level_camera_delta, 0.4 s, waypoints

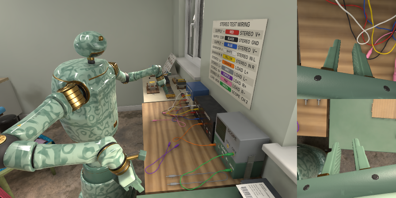R -71 548 452, 39 91 13, 31 1 -95, 23. L 121 547 1366, 39 92 -5, -14 1 -99, 23. Base. Camera 707, -3 41 91, 100 7 0

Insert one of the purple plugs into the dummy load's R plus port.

R500500500 L500500500 B511525537
